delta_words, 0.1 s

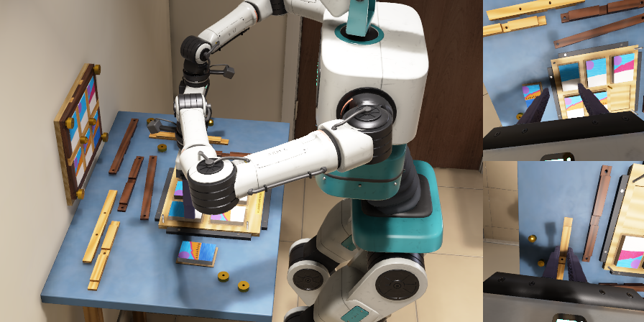R -101 1185 1682, 0 100 0, -13 0 -99, 19. L -96 1135 1340, 0 100 0, 12 0 99, 74. Base. Camera 1207, 1 60 80, 100 -1 0

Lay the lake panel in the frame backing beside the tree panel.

R right 0 tipaway 0 close 10 L right 7 down 6 near 49 cw 1 B500500500
